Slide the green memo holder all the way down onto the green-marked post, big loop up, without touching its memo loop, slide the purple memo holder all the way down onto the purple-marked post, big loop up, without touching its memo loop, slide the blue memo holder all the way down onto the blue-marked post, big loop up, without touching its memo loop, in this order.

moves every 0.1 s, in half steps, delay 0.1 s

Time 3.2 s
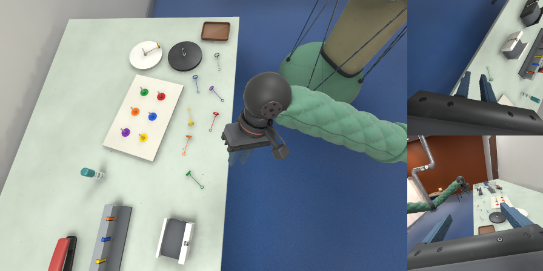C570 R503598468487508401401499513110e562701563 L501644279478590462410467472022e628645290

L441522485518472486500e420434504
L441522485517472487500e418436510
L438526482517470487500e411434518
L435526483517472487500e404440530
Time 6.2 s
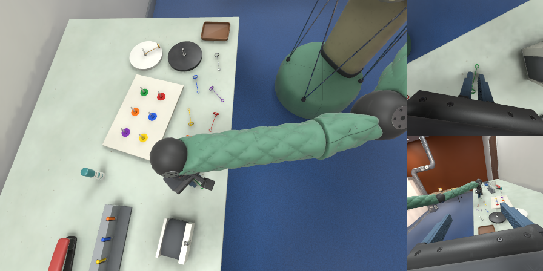C570 R502599468487508401401499513110e562701563 L474670271513598487429500430013e591627304

L503506502
L504508500
L503506499
L503504499
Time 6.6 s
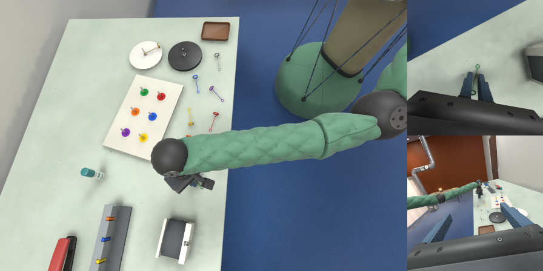C570 R502599468487507401401499513110e562701563 L474672271513598487429500430013e591628304

L503502499
hold
L503500499
L502500501
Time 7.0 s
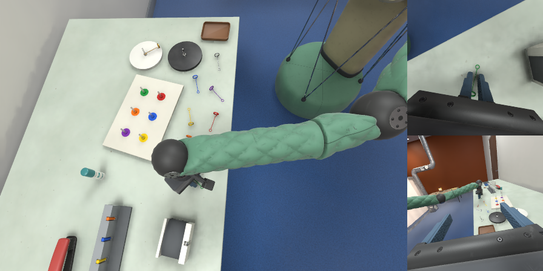C570 R502599468487507401401499513110e562701563 L474673271513598487429500430013e591628304

L502500501
L503500499
L504500500
L504496500
hold
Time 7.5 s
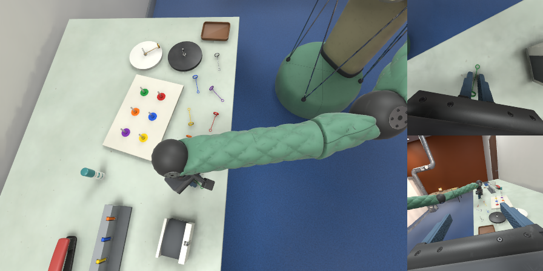C570 R502599468487507401401499513110e562701563 L474673272513598487429500430013e591628304

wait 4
L503498499500500500487
hold
hold
hold
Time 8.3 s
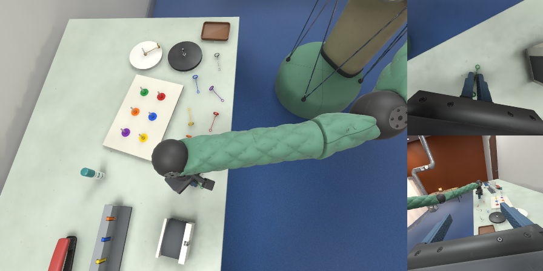C570 R502599468487507401401499513110e562701563 L474673271513598487429500430001e591628304

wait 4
L502496501
hold
hold
hold
L503470502499504502500
L502440508499510502500
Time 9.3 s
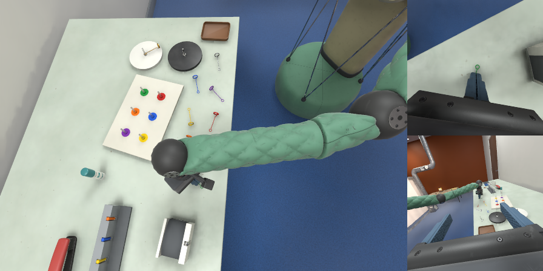C570 R502599468487508401401499513110e562701563 L474673272513598487429500430000e590628304

L493420526500520500500
L479422548498530499500
L468444567497536501500
L465474575498536499500
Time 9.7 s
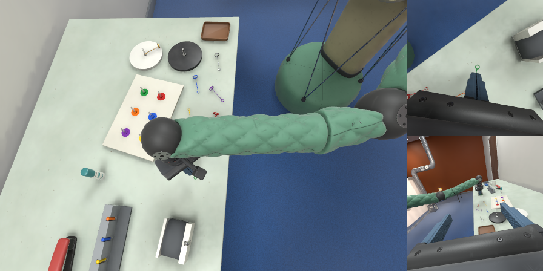C570 R503598468487507401401499513110e562701563 L470657279510598484417499444000e590623303

L464490577500536500500
L466496573499538502500
L470498571497538501500
L472496567498536499500
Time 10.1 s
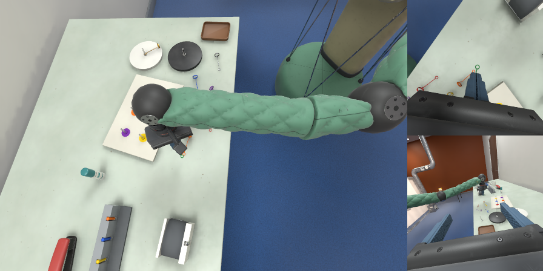C570 R502599468487507401401499513110e562701563 L462656295505598480405498469000e585622306

L469496568500538500500
L470498564499538502500
L471498565499538502500
L474496561499538502500e469504530
